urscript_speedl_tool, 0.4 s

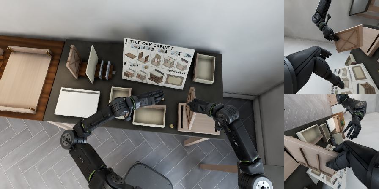R 272 928 273, 6 85 52, -99 0 10, 7, tips 12 28 105, 19 46 106, 5 48 105, -9 36 47, -18 35 43. L 61 901 308, 35 71 61, -93 35 13, 81, tips 13 10 103, 18 -89 104, 3 -90 105, -11 -90 102, -24 -88 86. Base. Camera 2087, 1 94 33, 100 -1 0

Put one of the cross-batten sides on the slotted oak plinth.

speedl(in_tool([0.039, 0.013, 0.053, -0.02, -0.18, 0.04]), a=5) # right
rq_move(255) # right
set_thumb([0.000, 0.000, 0.000]) # right
set_index([0.000, 0.000, 0.000]) # right
set_middle([0.000, 0.000, 0.000]) # right
set_ring([0.000, 0.000, 0.000]) # right
set_little([0.000, 0.000, 0.000]) # right
speedl(in_tool([0.000, 0.001, 0.000, 0.00, 0.00, 0.00]), a=5) # left
rq_move(0) # left
set_thumb([0.000, 0.000, 0.000]) # left
set_index([0.000, 0.000, 0.000]) # left
set_middle([0.000, 0.000, 0.000]) # left
set_ring([0.000, 0.000, 0.000]) # left
set_little([0.000, 0.000, 0.000]) # left
set_base([0.000, 0.000, 0.000])
